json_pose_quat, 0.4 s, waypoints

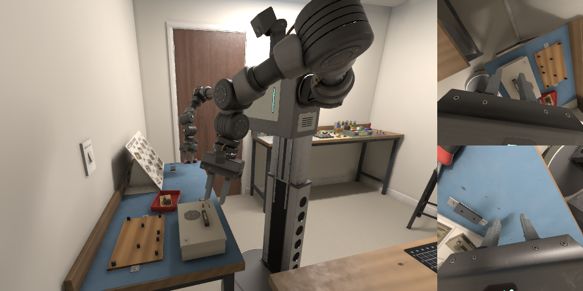R 277 -497 70, 14 8 -99, -64 77 -3, 42. L 506 220 231, 25 -2 -97, 53 -83 15, 34. Base. Camera 762 637 518, -52 -81 -27, -84 54 0
{"right": {"position": [0.277, -0.497, 0.070], "rotation": [0.082, -0.339, 0.937, 0.014], "gripper": 0.042}, "left": {"position": [0.506, 0.220, 0.231], "rotation": [0.044, 0.950, 0.285, 0.117], "gripper": 0.034}, "base": [0.000, 0.000, 0.000]}

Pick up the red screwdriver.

{"right": {"position": [0.250, -0.598, 0.064], "rotation": [0.085, -0.009, 0.996, -0.010]}, "left": {"position": [0.505, 0.219, 0.232]}}
